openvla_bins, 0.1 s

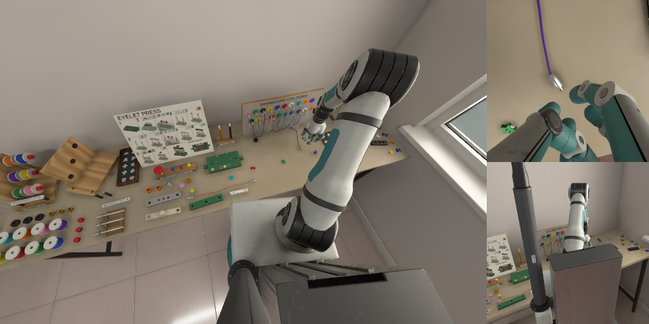R 371 -134 927, 0 50 87, 46 77 -44, 38, tips 0 28 100, 16 -5 146, 16 22 147, -15 22 147, -16 -5 147. Base. Camera 837, 0 -48 -88

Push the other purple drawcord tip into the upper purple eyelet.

123 130 135 129 131 131 62 128 128 128 128 128 128 128 128 128 128 128 128 128 128 128 128 128 128
